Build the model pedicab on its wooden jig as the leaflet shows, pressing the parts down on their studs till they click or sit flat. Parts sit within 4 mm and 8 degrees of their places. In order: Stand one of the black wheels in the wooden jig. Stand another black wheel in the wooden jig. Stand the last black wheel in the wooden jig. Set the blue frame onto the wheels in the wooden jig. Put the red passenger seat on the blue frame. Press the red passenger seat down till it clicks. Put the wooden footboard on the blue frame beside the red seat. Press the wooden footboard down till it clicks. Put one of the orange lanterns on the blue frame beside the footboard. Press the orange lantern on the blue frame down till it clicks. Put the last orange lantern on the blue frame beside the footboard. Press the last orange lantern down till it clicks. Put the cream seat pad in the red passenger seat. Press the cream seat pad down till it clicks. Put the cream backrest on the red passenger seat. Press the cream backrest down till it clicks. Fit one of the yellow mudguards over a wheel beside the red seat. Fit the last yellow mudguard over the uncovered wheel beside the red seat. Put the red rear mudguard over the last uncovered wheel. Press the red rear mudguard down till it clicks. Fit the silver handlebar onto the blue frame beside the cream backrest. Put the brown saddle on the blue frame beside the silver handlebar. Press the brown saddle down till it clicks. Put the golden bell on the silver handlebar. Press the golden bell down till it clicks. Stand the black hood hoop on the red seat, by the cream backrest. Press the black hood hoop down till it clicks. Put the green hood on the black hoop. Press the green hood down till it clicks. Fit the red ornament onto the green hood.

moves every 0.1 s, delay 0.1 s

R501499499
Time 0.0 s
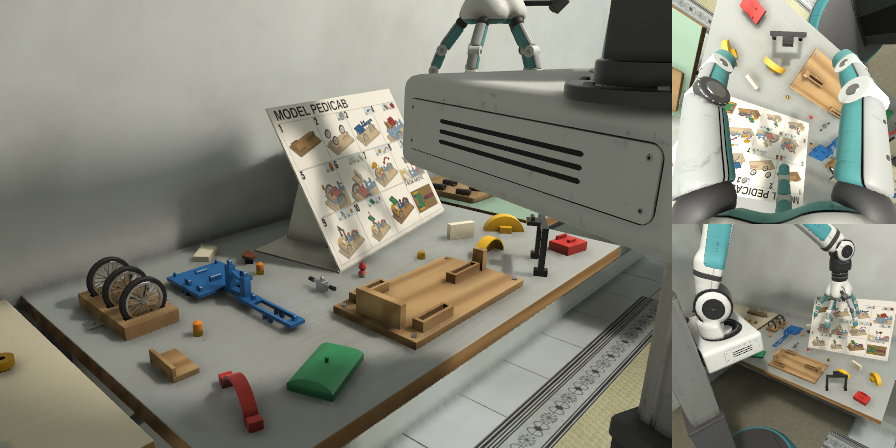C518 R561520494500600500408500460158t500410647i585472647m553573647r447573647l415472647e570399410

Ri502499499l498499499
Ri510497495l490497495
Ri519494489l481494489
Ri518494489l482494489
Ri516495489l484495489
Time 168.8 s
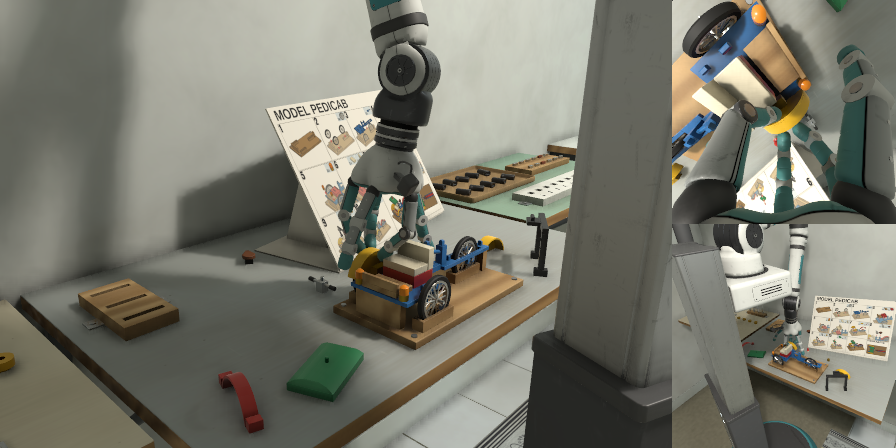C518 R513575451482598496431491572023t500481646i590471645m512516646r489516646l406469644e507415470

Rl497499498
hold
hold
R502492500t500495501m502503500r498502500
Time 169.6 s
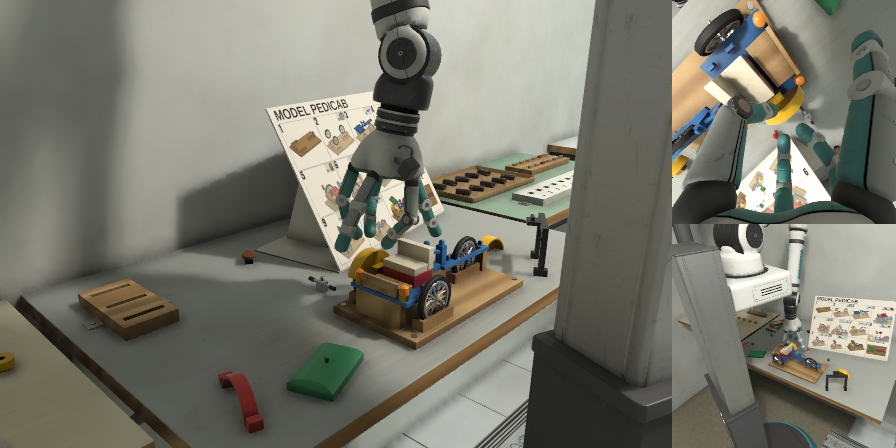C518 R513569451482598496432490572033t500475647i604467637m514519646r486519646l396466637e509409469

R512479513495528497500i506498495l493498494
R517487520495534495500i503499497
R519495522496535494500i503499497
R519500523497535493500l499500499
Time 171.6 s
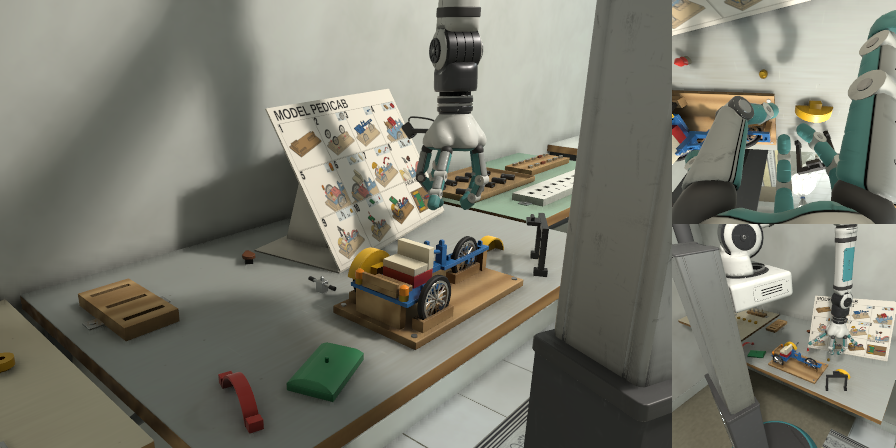C518 R552571498503600491598495479034t500475647i612464630m515520647r485520646l387463629e552407492

R518505521501533493500
R516505520502530493500
R514504517502526493500
R509502511502516495500
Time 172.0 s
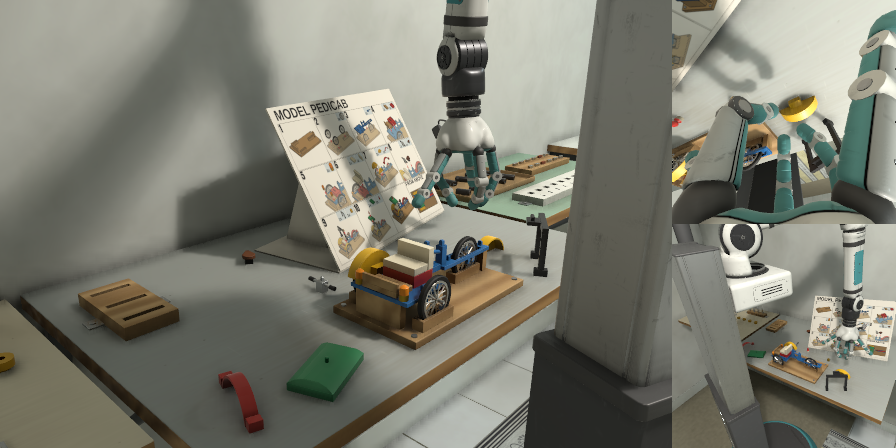C518 R559573507508599490576488437034t500475647i612464630m515520647r485520646l387463629e557411494

R504500503501506498500
hold
R500499499
hold
B493498500
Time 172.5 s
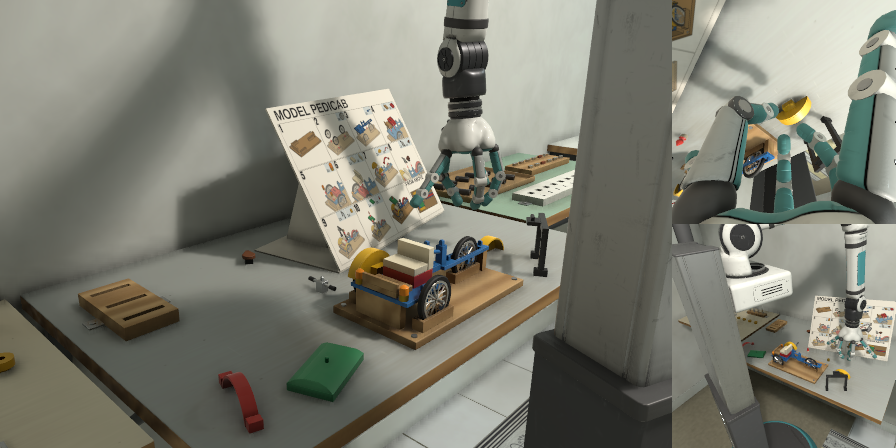C518 R561574509510599490569486429034t500475647i612464630m515520647r485520646l387463629e558412494

B481494500
B470491500
B469491500
B479494500
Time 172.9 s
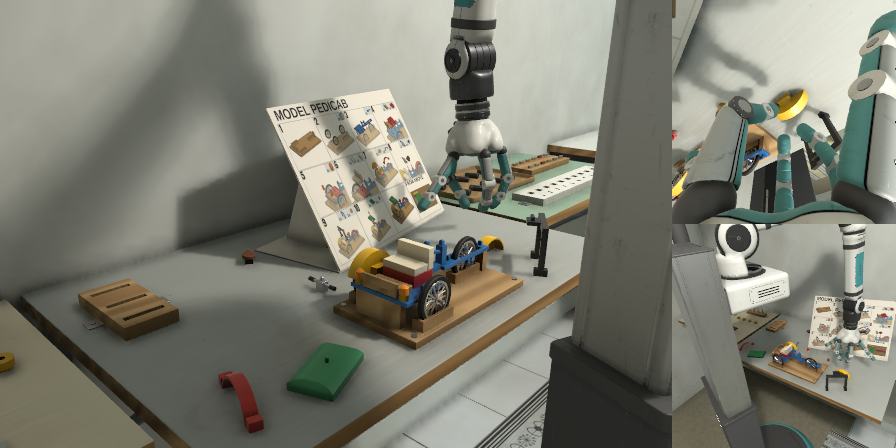C518 R565574504510599490570486430034t500475647i612464630m515520647r485520646l387463629e563412489

hold
hold
hold
hold
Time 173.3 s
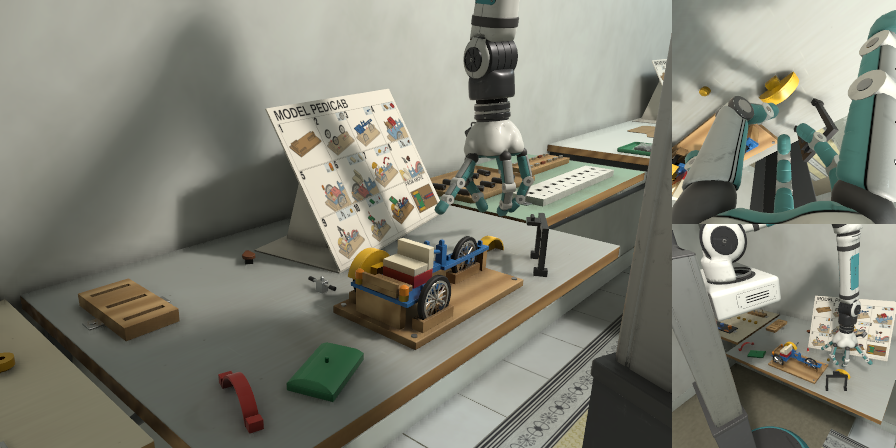C518 R570574499510599490570486430034t500475647i612464630m515520647r485520646l387463629e566412485

hold
hold
hold
hold
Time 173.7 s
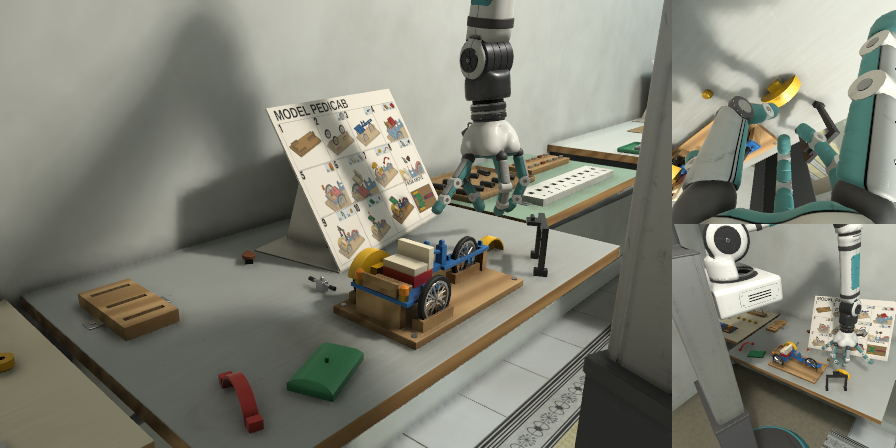C518 R569574499510599490570486430034t500475647i612464630m515520647r485520646l387463629e566412485

hold
R500507500
R500515501
R500517501
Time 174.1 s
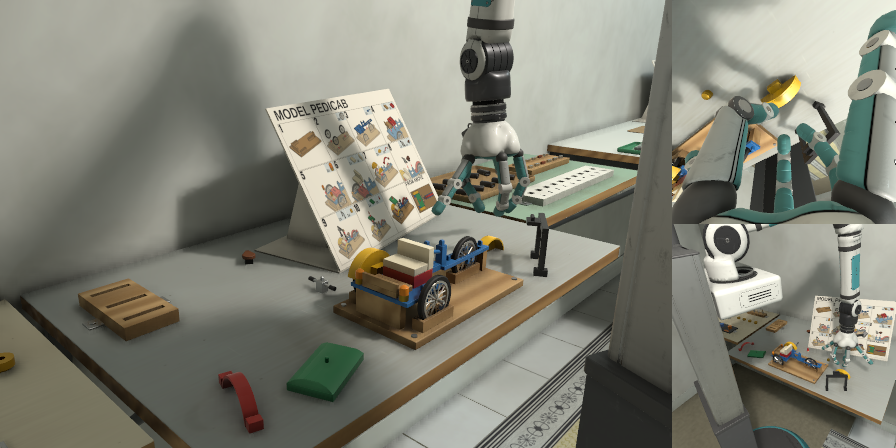C518 R569575499510599490570486430034t500475647i612464630m515520647r485520646l387463629e566413485

R501515500
R501508500
R501502499
hold
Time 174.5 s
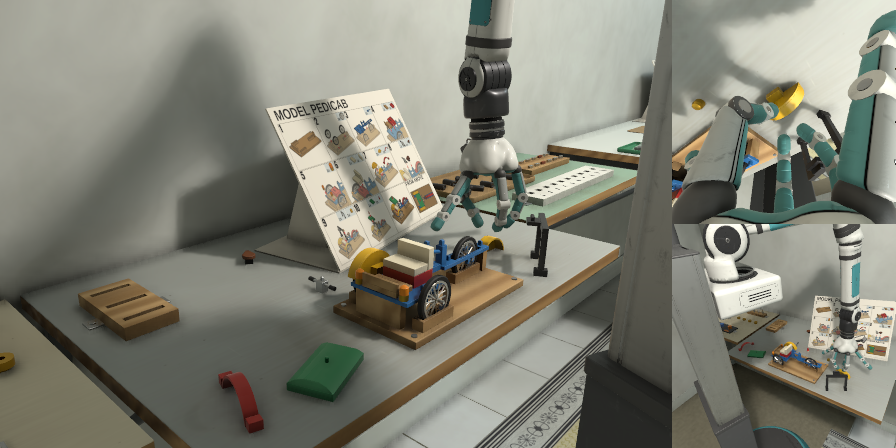C518 R569581500510599490570486430034t500475647i612464630m515520647r485520646l387463629e566419487

hold
hold
R500504499
R500509498
R501512498
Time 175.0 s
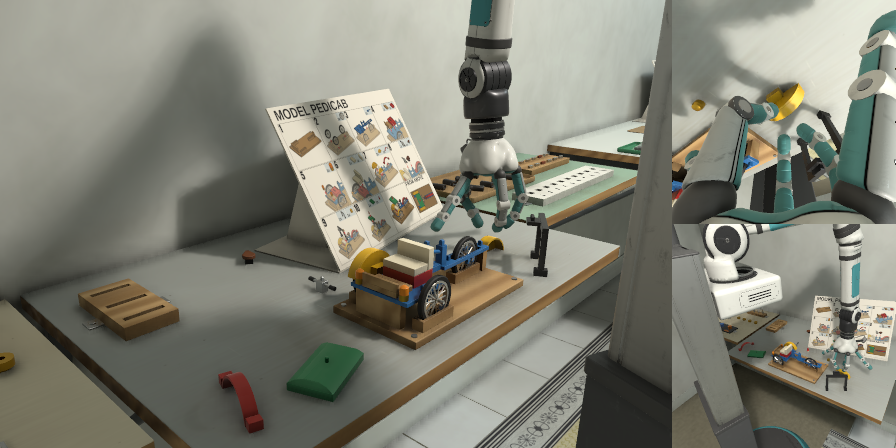C518 R569582500510599490570486430034t500475647i612464630m515520647r485520646l387463629e566420487

R501512499
R501510499
R500506499
R500503499
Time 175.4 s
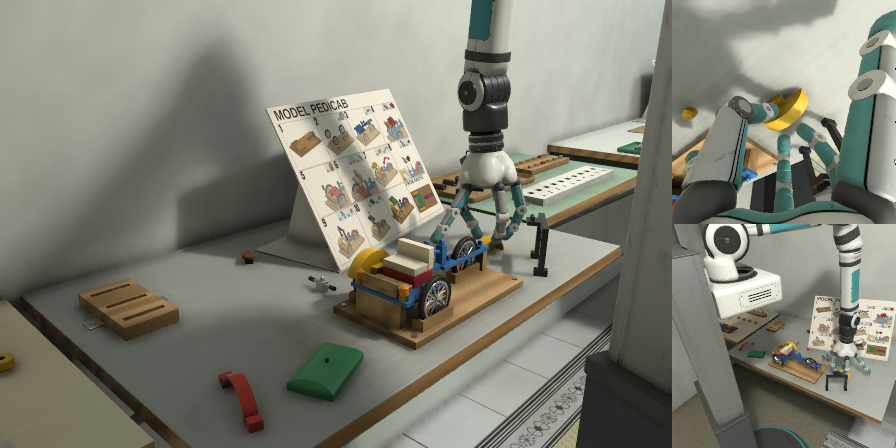C518 R569587499510599490570486430034t500475647i612464630m515520647r485520646l387463629e566425487

hold
R501499499
hold
Rt500502500i501500499m499499500r501499500
Rt500505500m497496500r503497500
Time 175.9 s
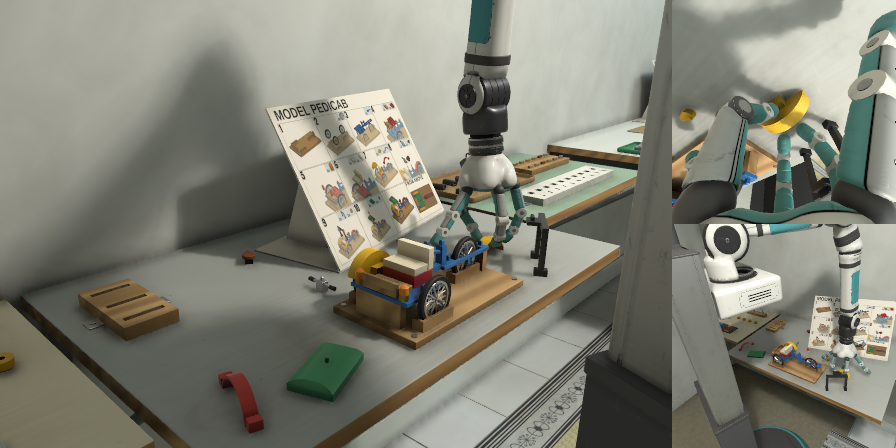C518 R569588499510599490570486430034t500475647i612464630m515520647r485520646l387463629e566426488

Rt500505500
Rt500505500i502499498m497496500r503496500
Rt500505500m497496500r502496500
Rm497496500r502496500
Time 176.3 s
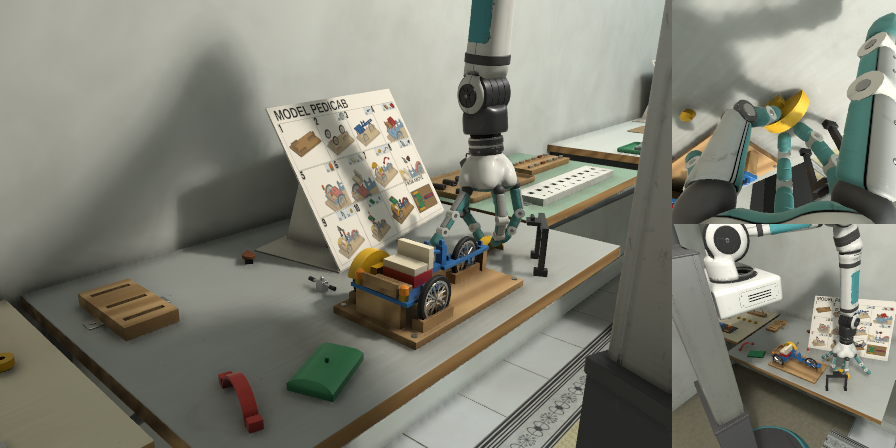C518 R569588499510599490570486430025t500481647i611464631m512516647r488517646l387463629e566426488

Rt500502499m499498499r501499499l501500500
Rt500505497i498500501m497496497r502497498l503501502
Rt500507496i494502505m497495496r503496497l506502506
Ri492503507m497495497l506502505
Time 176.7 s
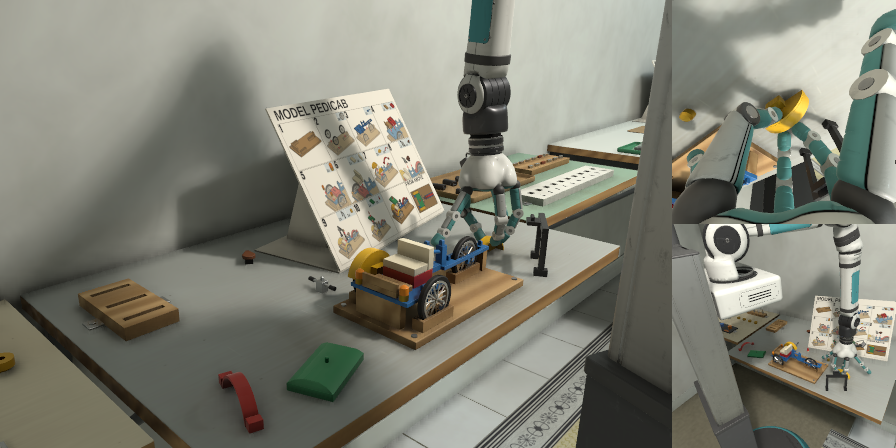C518 R569588499510599490570486430020t500483647i612464630m511515647r489515646l390464632e566426488

Ri494502505r503496498l506502504
Rt500507497i497501503r502496498l505502504
Ri498501502l506502504
Rl506502504
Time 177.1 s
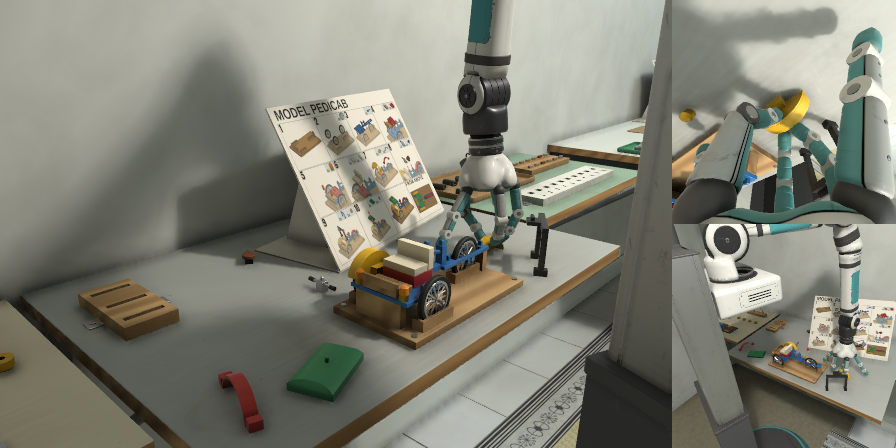C518 R569588499510599490570486430019t500483646i602467639m510514646r490515646l397467638e566426488

hold
Ri499500501m498495498l504501503
R500500499r501495498l504501502
Rl502501501
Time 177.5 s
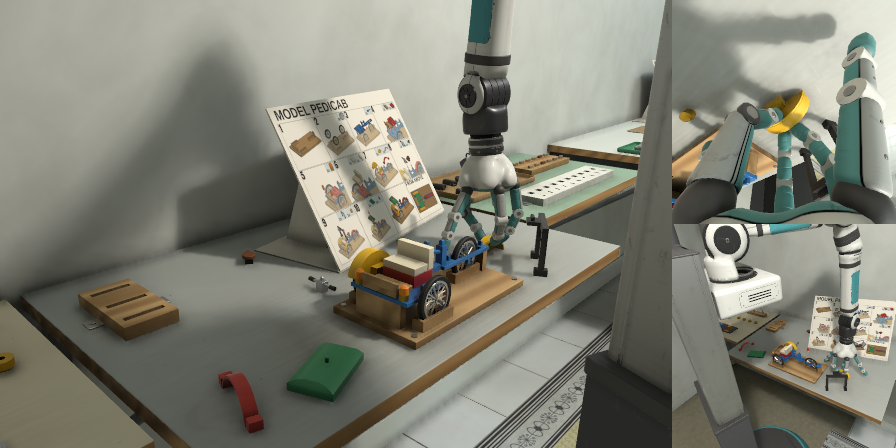C518 R569588499510599490570486430019t500484647i599468641m510515646r490515646l403468642e566426488

R500499499l499500499
Rl501500500
hold
R501493499500497500500l503501502
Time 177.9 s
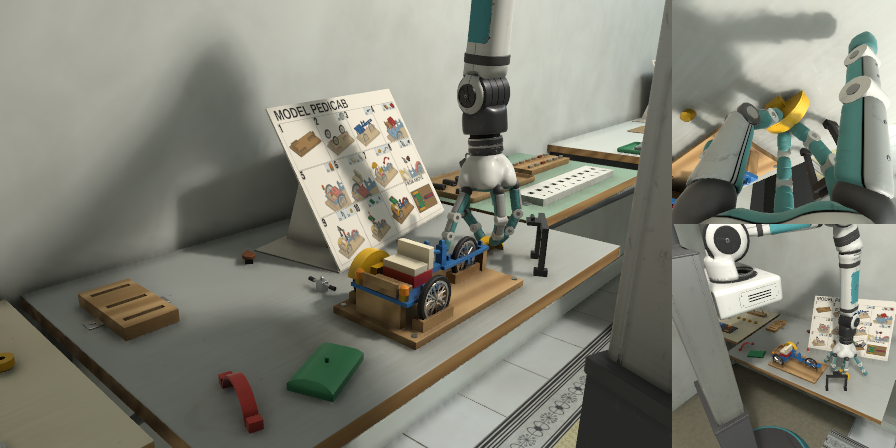C518 R569588499510599490570486430019t500484647i600468640m510515646r490514646l406469643e565426488

R501482499499491501500l504501502
R500474499498482502500
R500472500498472503500t500507496m499494497l501501500
R501473499497467503500l501501500
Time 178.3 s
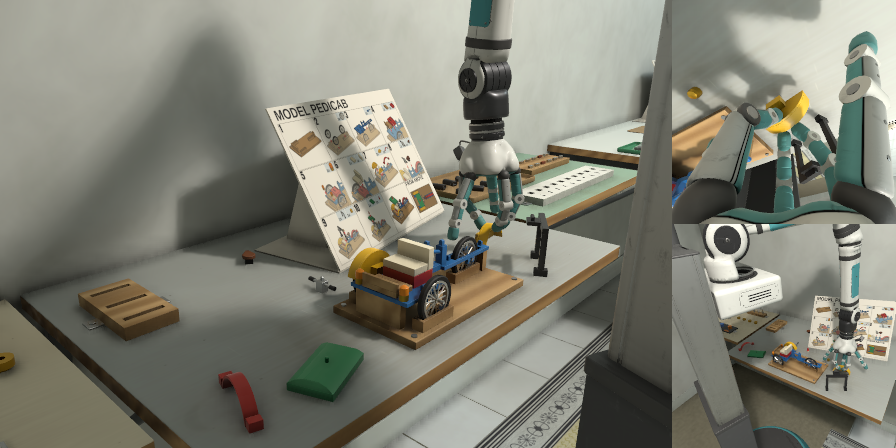C518 R569580499510599490582486445019t500484647i600468640m510515646r490514646l410470645e565420487

R501474499496465503500
R501475499496465504500
R500475499496465504500
R501474500496465503500
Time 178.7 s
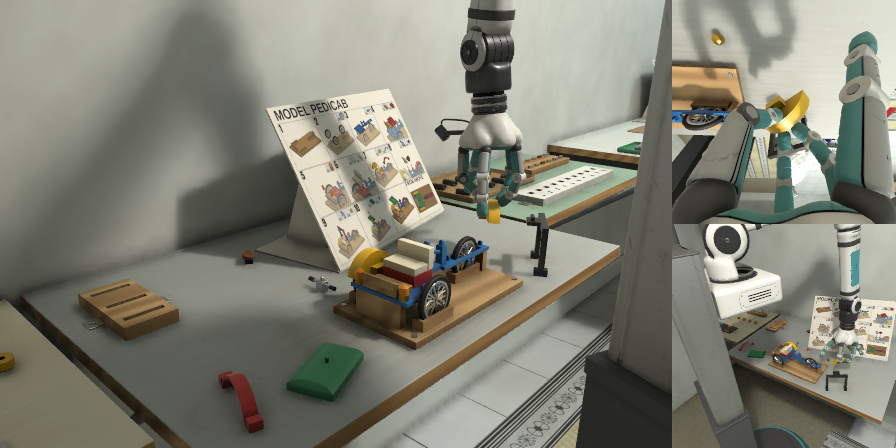C518 R569569499510599490599490495019t500483646i600468640m510514646r490514646l410471645e566409484

R501474499496465503500
R500474499497465504500
R500474499497465504500
R500474498496465503500
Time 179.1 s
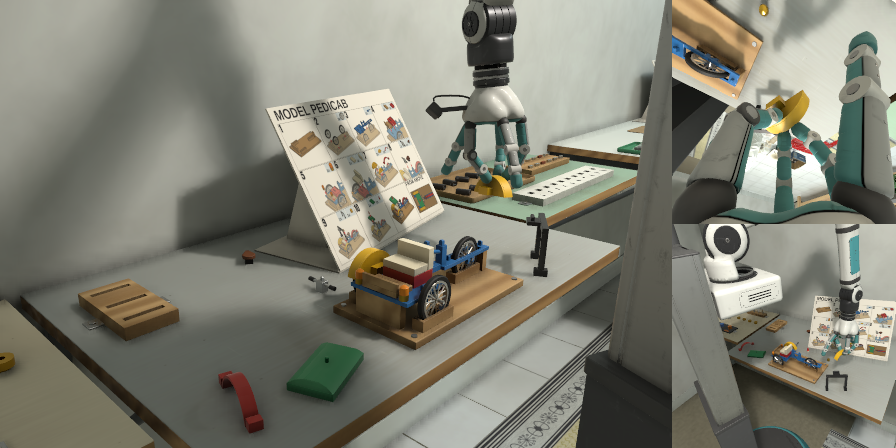C518 R569558499510599491589496546019t500483646i600468640m510514646r490514646l410471645e566399480

R500475497496465503500
R499475496496465503500
R498475494496466503500
R497475493496466504500
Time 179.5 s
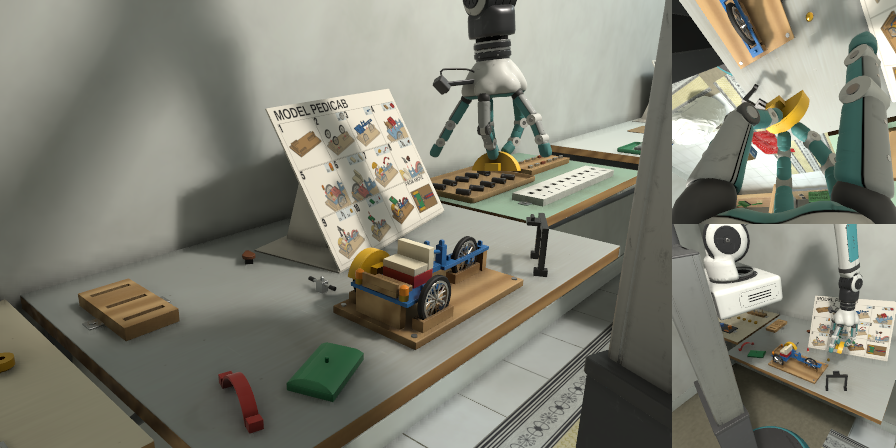C518 R568547498510599490553503585019t500483646i600468640m510514646r490514646l410471645e566389474

R497476492496465504500
R495478488496465503500
R493482485497465503500
R491487482497465504500
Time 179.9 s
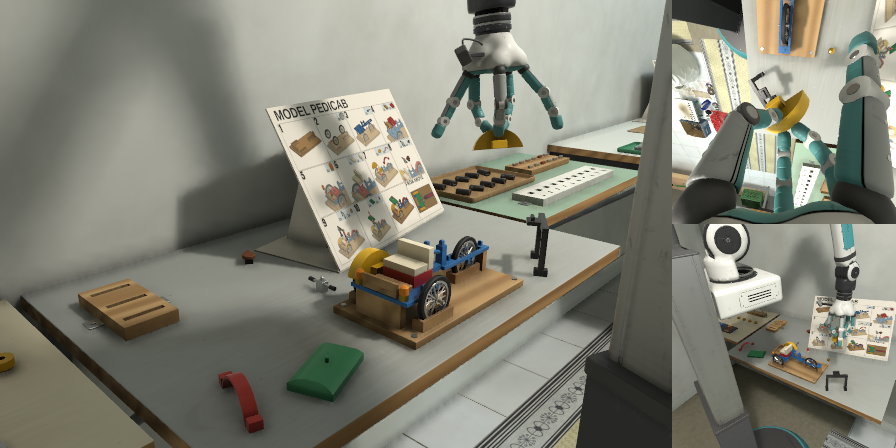C518 R566537494510599490504510599019t500483646i600468640m510514646r490514646l410471645e566380468

R490493479496465504500
R489498477496465503500
R489501477496465503500
R489503477496465504500
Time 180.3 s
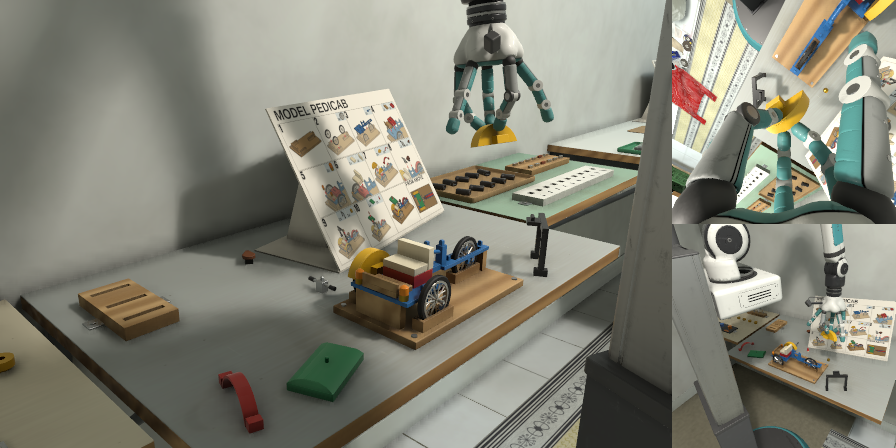C518 R561535485510599490452514587019t500483646i600468640m510514646r490514646l410471645e562376463

R489504477496466504500
R492503482497474503500
R497501491498487501500
hold
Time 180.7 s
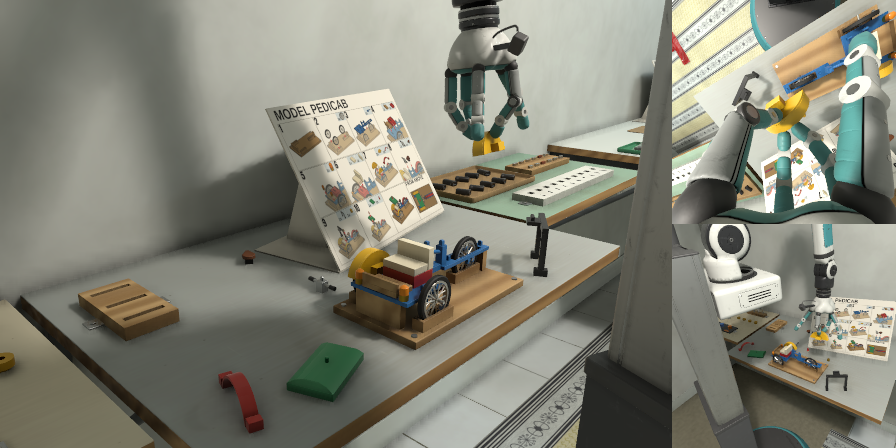C518 R557537477510599490420514558019t500483646i600468640m510514646r490514646l410471645e558375461

hold
hold
hold
R496502490499486502500
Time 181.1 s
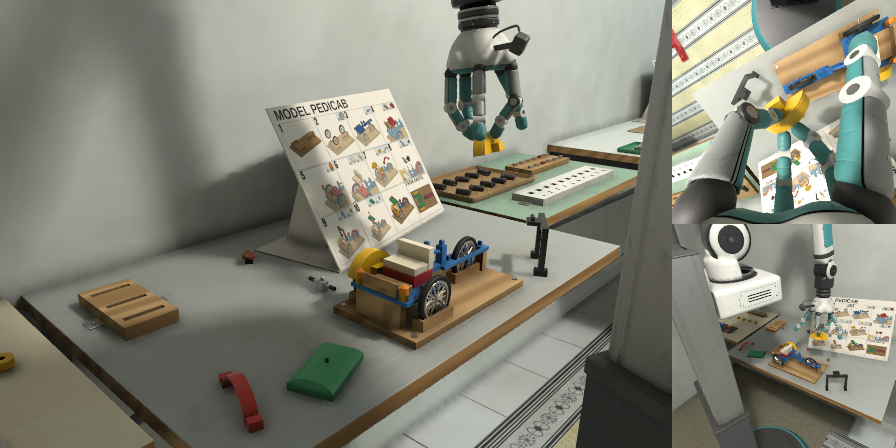C518 R557537477510599489419515557019t500483646i600468640m510514646r490514646l410471645e557375462

R491505481498471503500
R489507477497465504500
R490507478496465505500
R491507478496465505500
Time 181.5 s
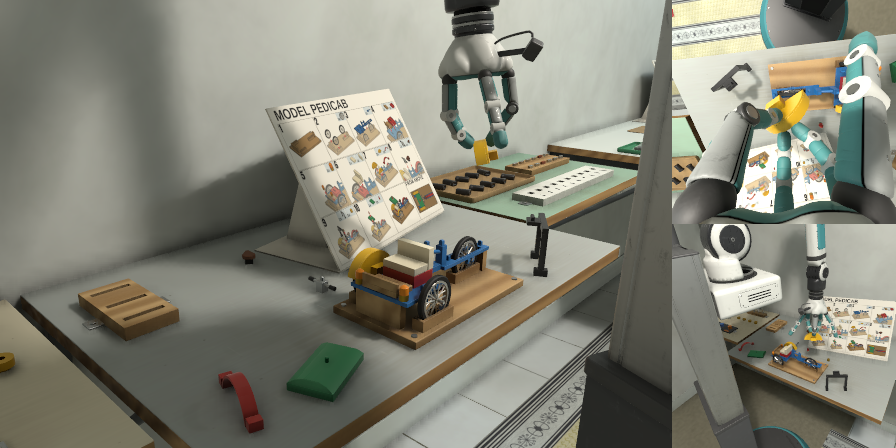C518 R553539469510599490403512519019t500483646i600468640m510514646r490514646l410471645e553376461

R490507478496466505500
R490507478496466506500
R491508478496465506500
R491508479497465505500
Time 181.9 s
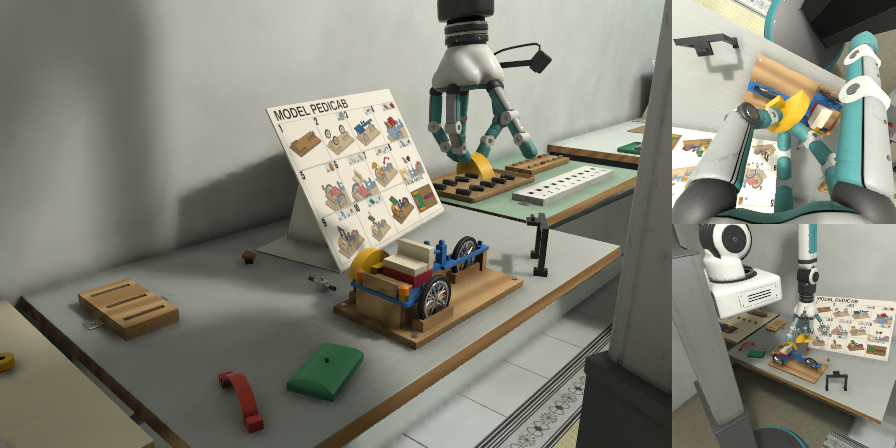C518 R548543460508599489406504467019t500483646i600468640m510514646r490514646l410471645e547379461

R490508479497465504500m499495498r500496499l501500500
R491508478497465504500
R491508478497465504500
R491509479497465503500
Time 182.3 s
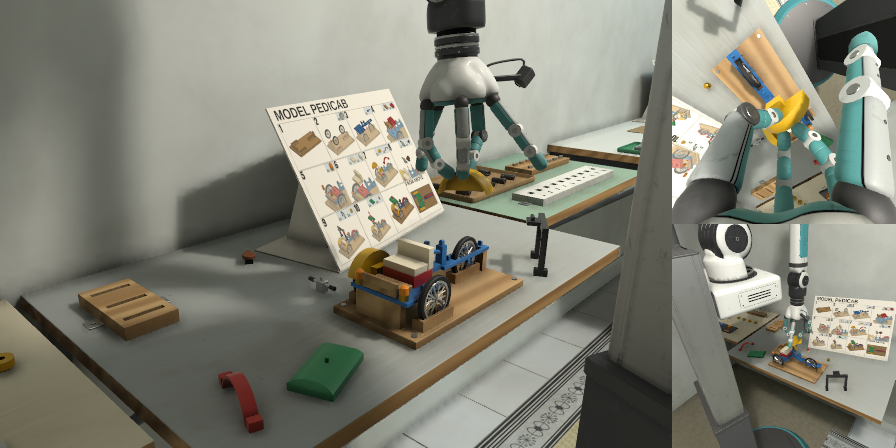C518 R543546451508599489435497424019t500484646i600468640m511514646r489515646l411471645e539382459

R491510479497465503500
R491510480498466503500
R492510479498466503500
R493511480498465503500
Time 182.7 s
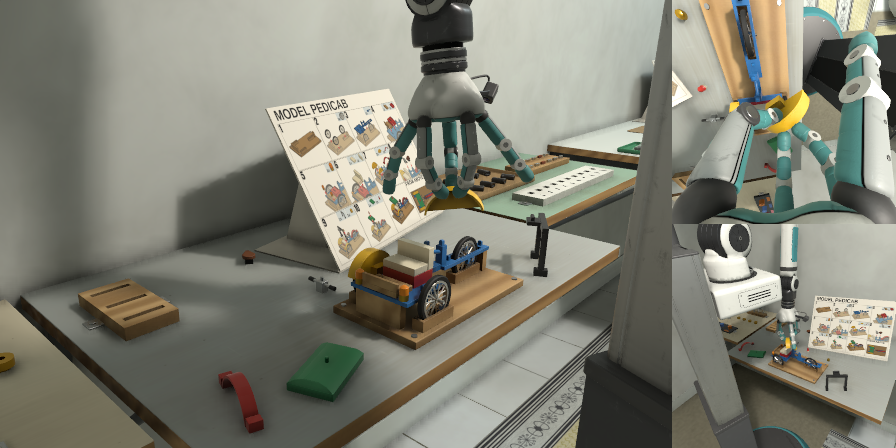C518 R538551442510599489482491402019t500484646i600468640m511514646r489515646l411471645e528387455

R493512480498465503500
R492513481497465503500
R492514483496465503500r502495498
R494517485496465504500
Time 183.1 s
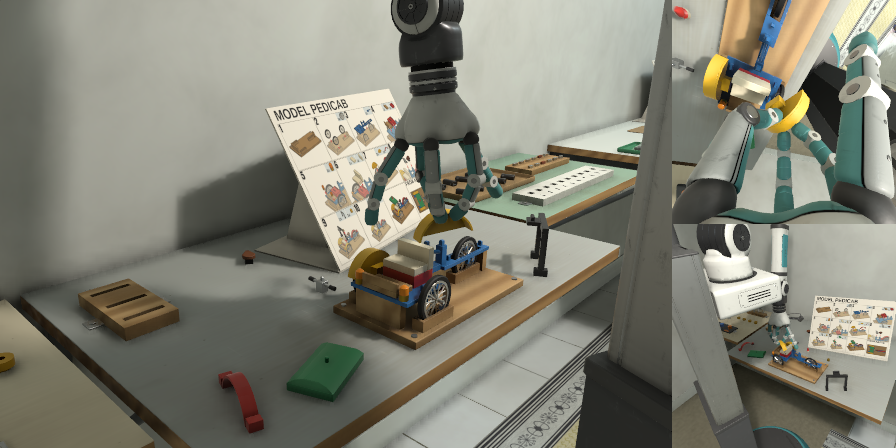C518 R534557433511599491535487407019t500484646i600468640m511514646r489515646l411471645e517393449

R496519488496468504500
R498520493497478503500
R501518497498490501500
R501511499499497501500
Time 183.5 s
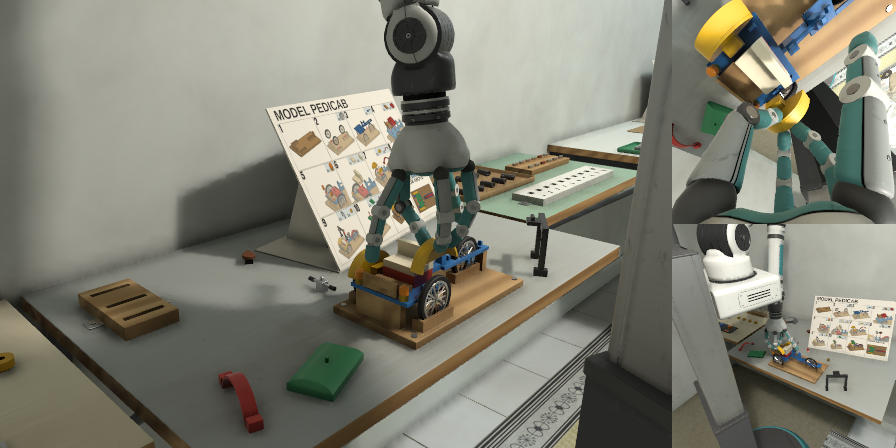C518 R532565429511599490569485429019t500484646i600468640m511514646r490514646l411471645e509402446

hold
hold
hold
hold
hold
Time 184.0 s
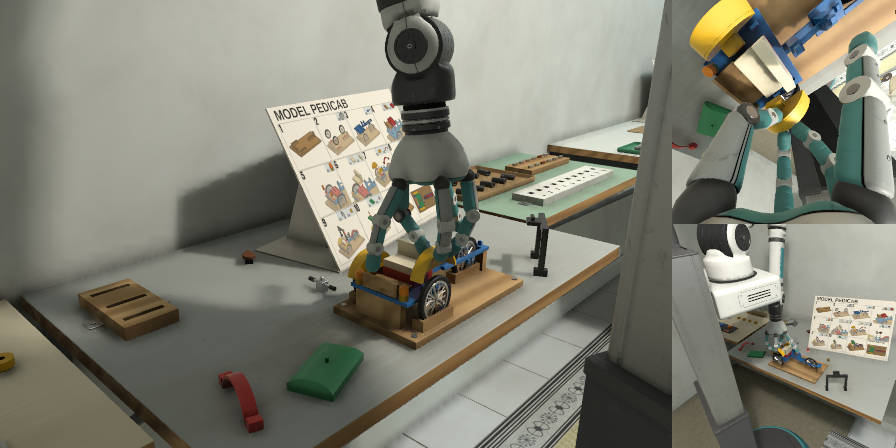C518 R531567429511599490570485430019t500484646i600468640m511514646r490514646l411471645e508405447

R502499501
hold
hold
hold
R502503499498501501500
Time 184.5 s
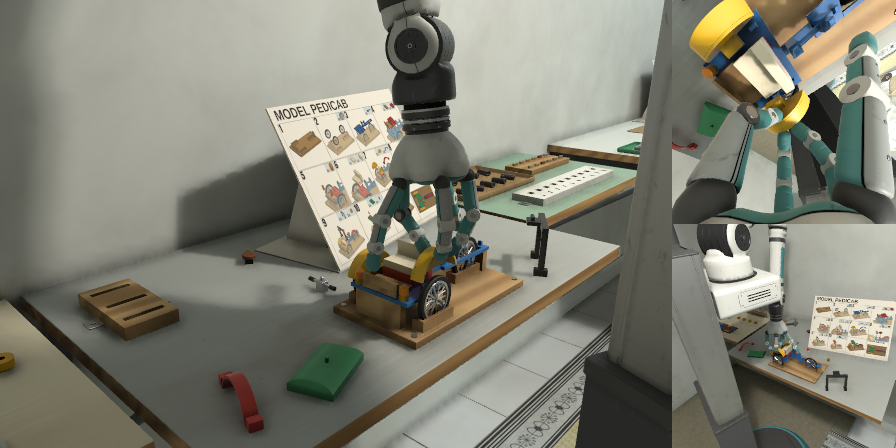C518 R532567429511599490570485430019t500484646i600468640m511514646r490514646l411471645e509405448

R503506499496502502500
R503507499
R502506499
R501505499
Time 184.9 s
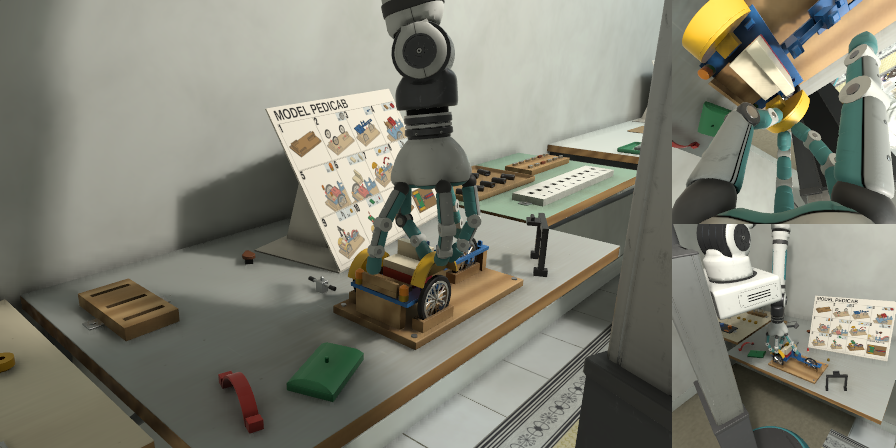C518 R532569429509599486569484429019t500484646i600468640m511514646r490514646l411471645e510408451

R501505500
hold
hold
hold
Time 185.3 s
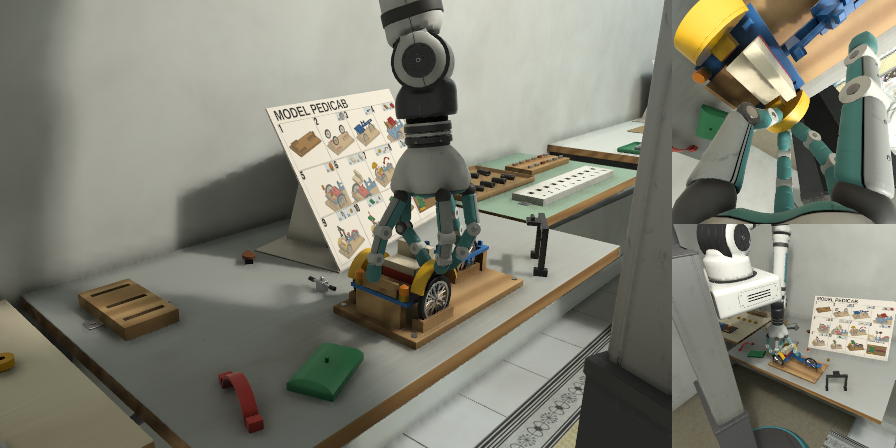C518 R532571429509599486569484429019t500484646i600468640m511514646r490514646l411471645e509410451

R501501499499500500500
R501503499
R502504500
R501503500
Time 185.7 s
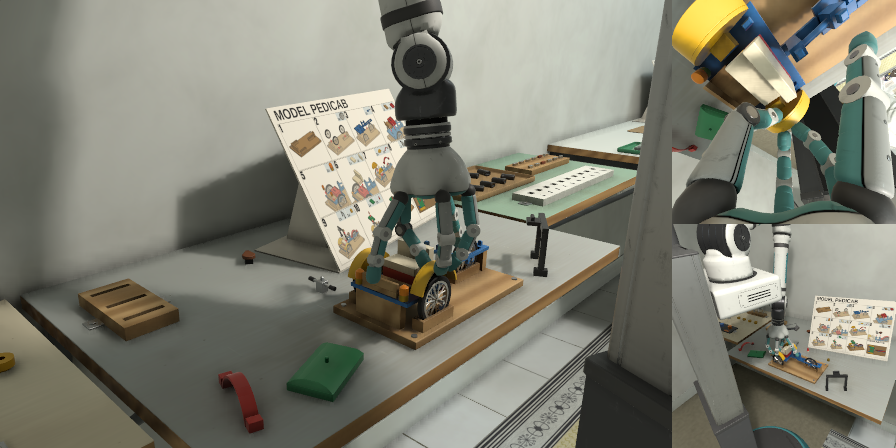C518 R532572429509598485569483429019t500484646i600468640m511514646r490514646l411471645e509411452

R501502499
hold
hold
hold
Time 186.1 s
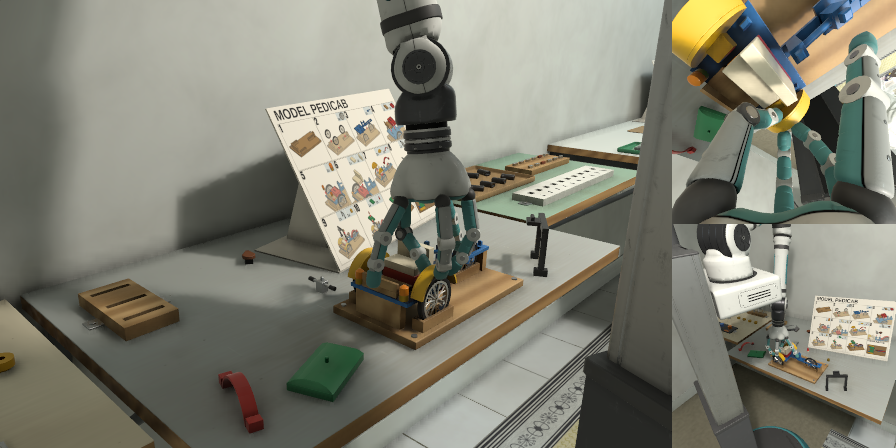C518 R532573429509598485568483429019t500484646i600468640m511514646r490514646l411471645e509412452

R501502500
R501505500
hold
hold
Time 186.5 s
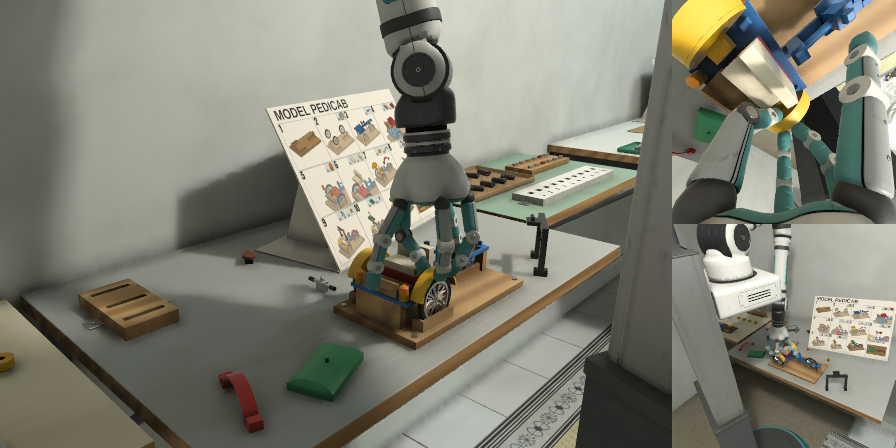C518 R532575429509598485568483429019t500484646i600468640m511514646r490514646l411471645e509414452

hold
Rt500505497m499497499r501496498
Rt500502499m500499499r500499499
Rt500499500m500501500r500501500
hold
Rt500499500m501500500r499501500
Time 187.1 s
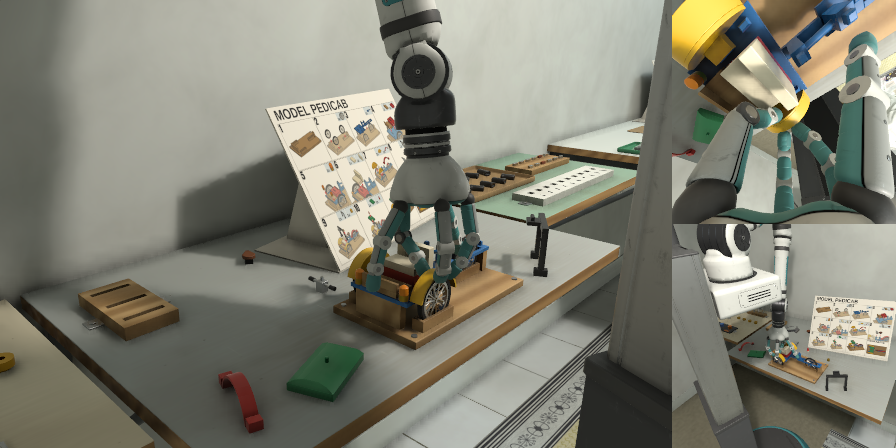C518 R532575429509598485569483429021t500482647i600468640m511515646r490515646l411471645e509414452

Rt500499500m501501500
Rt500497500i502499499m502502500r498501500l497499499
Rm501501500
Rt500497500r499501500
hold
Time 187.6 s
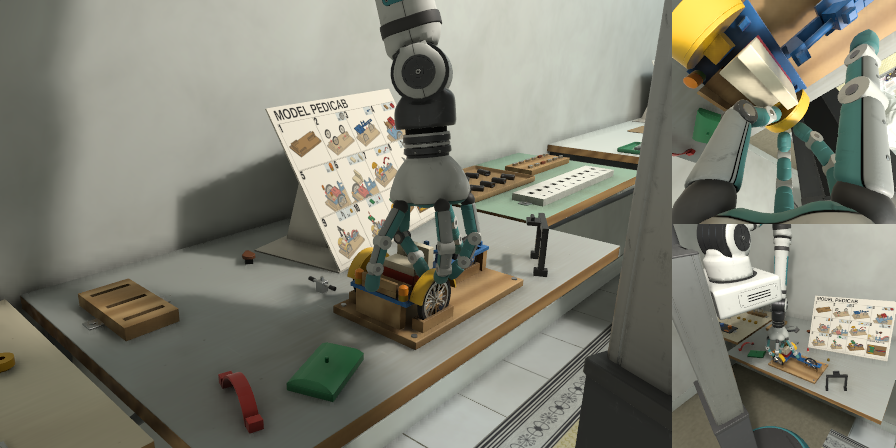C518 R532575429509598485569483429025t500480646i601467639m512517646r488516646l409471644e509414452

hold
hold
R502493499t500497500m501501500r499501500
R502486499
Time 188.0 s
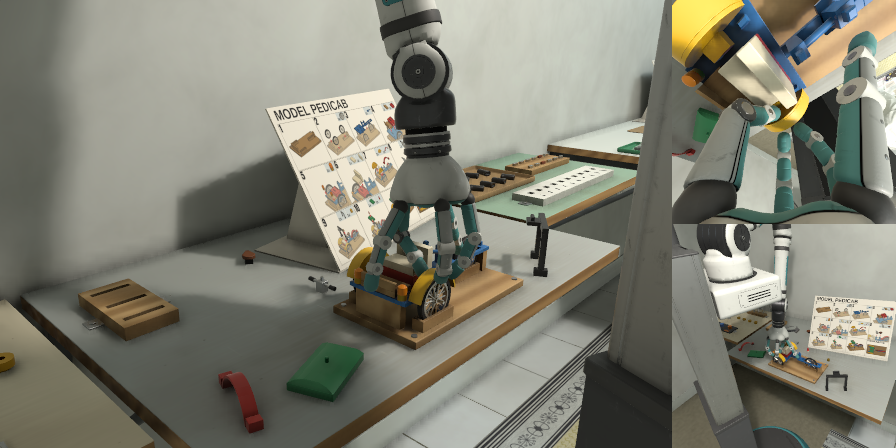C518 R532575429509598485569483429026t500479646i600467640m512517646r488517646l408470644e509414452

R502479499t500499500i505499496l492497495
R500475498501502500500i504499497l487496492
R489474493504512498500i510497492l487496492
R477477486506523497500i510497492l489496492
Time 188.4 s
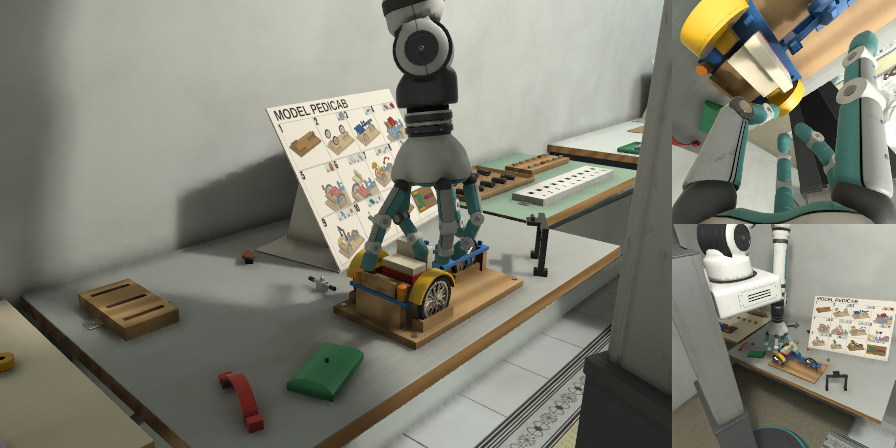C518 R532567429509599486568484428029t500477646i601467640m513518646r487518646l402468640e511405450

R466487480507529497500i507498494l491497493
R461498478508531498500i504499496l493498494
R461504479508532499500i504499496
R463506480507531500500l497499498
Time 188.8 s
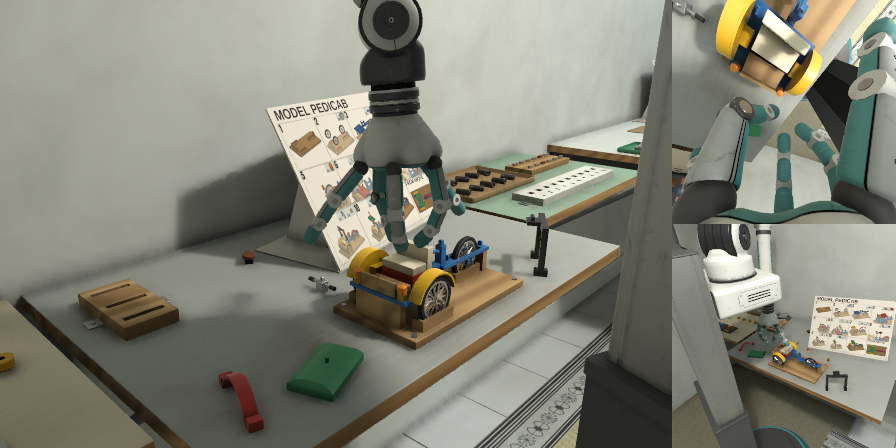C518 R518561422509599493534490406029t500477646i609465633m513518646r487518646l390464632e503397430

R465507481506529501500i503499497
R465508481505528502500
R463508480503530502500
R461509479502531502500
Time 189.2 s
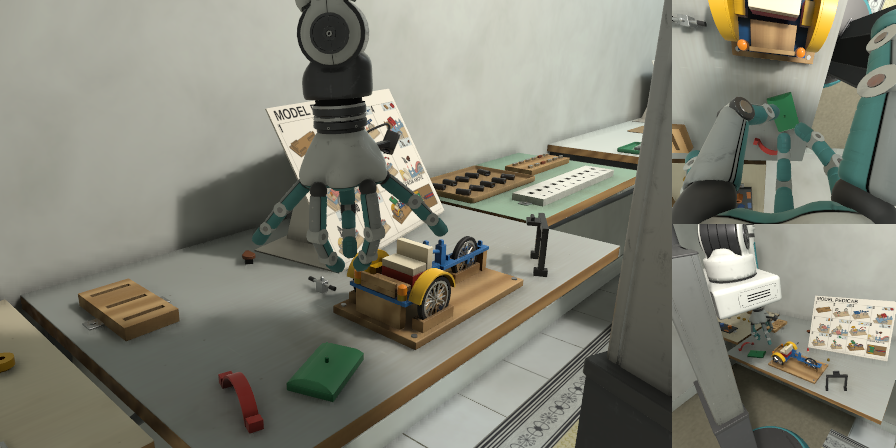C518 R501564413506600499489500401029t500477646i612464629m513518646r487518646l387463629e497400414

R459509479502532503500
R459510479501533503500
R459512480501532502500
R462515481500531501500
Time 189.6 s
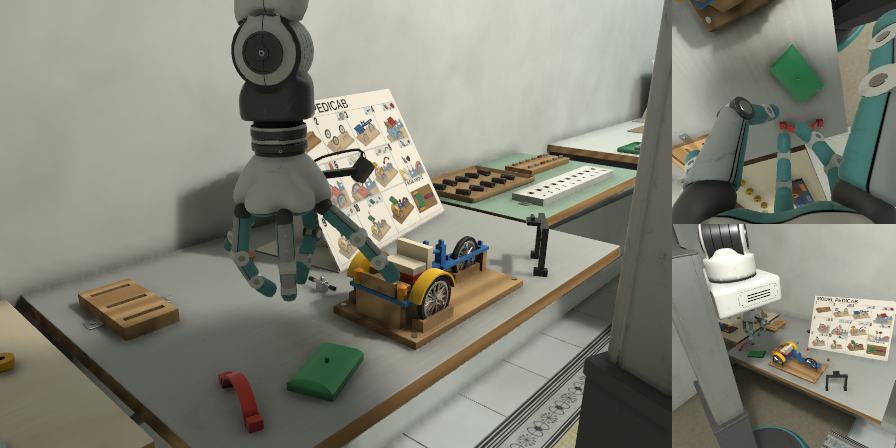C518 R483569404503600499444501417029t500477646i613464629m513518646r487518646l387463629e494405404

R469517484500528502500
R478519488501524502500
R488519493501516501500
R496517497500508501500
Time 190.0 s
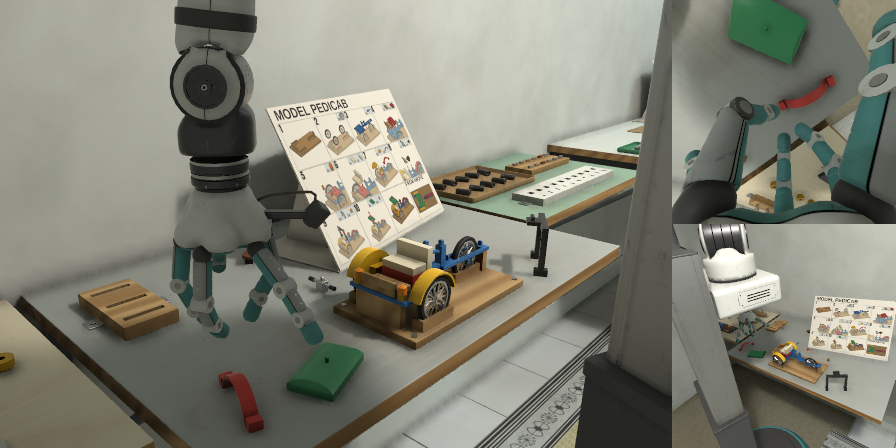C518 R469576397501600500415501447029t500477646i613464629m513518646r487518646l387463629e491414398

R500510500500503501500
hold
R501499500
hold
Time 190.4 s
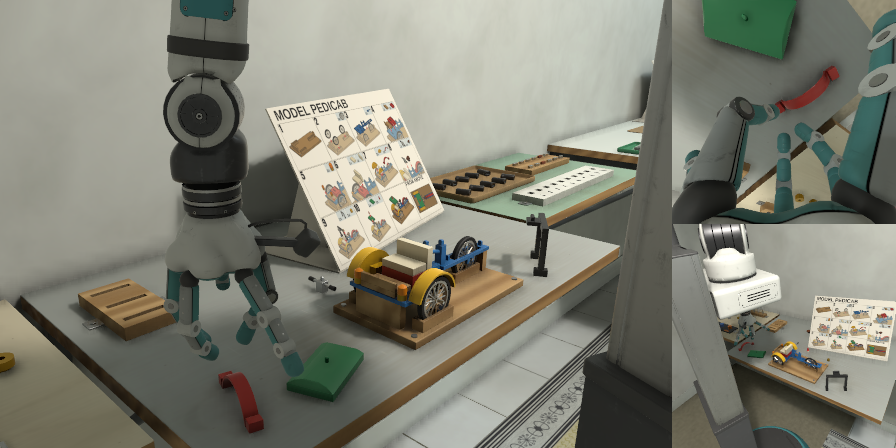C518 R468581396500600500411500454029t500477646i613464629m513518646r487518646l387463629e490419397

R501501500
R501507501
R500514502
R500516502
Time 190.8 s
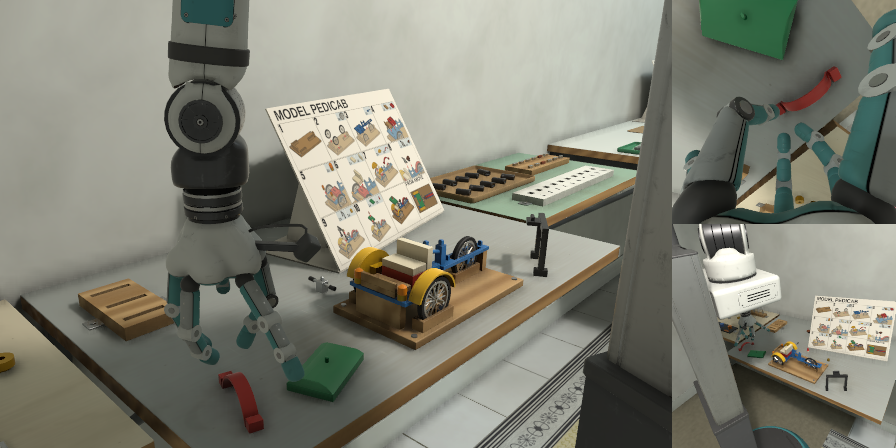C518 R468584396500600500411500453029t500477646i613464629m513518646r487518646l387463629e490420397

R501515501
R501514500
R501513500
R501510500
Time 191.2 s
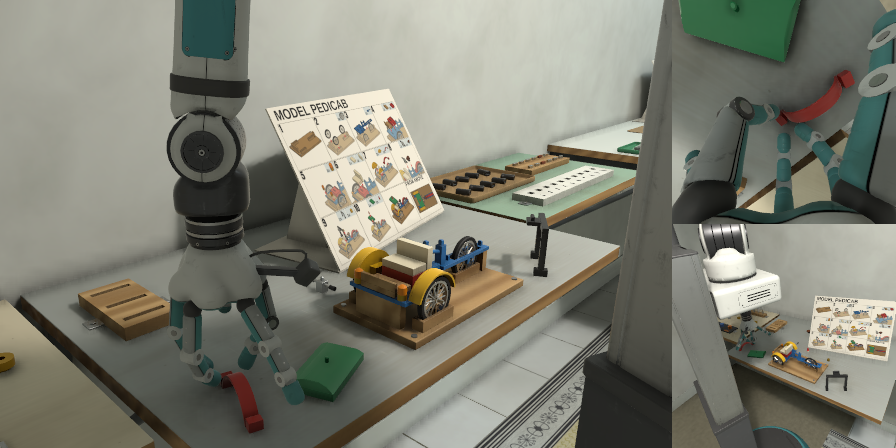C518 R467591397500600500411500453029t500477646i613464629m513518646r487518646l387463629e489427397

R501507500
hold
hold
hold
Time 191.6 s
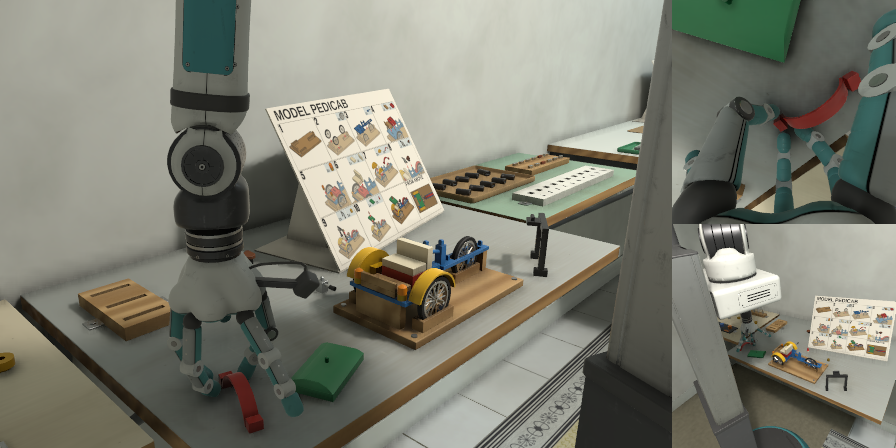C518 R467593397500600500411500453029t500477646i613464629m513518646r487518646l387463629e488431397

Rt500503500m498497500r502498500
Rt500506500m497496500r503496500
Rt500505500
Rt500504500m497496500r503496500
Rt500504500m497496500r503496500
Rt500501500m499499500r501499500
